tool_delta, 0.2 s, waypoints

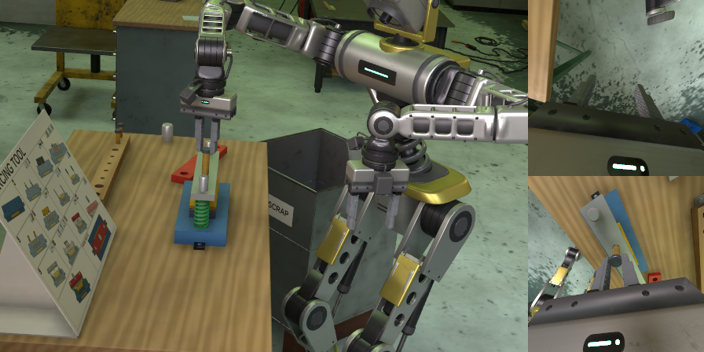R -76 647 1700, 1 100 0, -97 1 25, 20. L 258 692 1468, 0 100 0, 98 0 22, 68. Base. Camera 833, 3 38 92, 100 -7 0

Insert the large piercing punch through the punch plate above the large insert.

R500500509501501500491 L500500500500500501500 B500500500
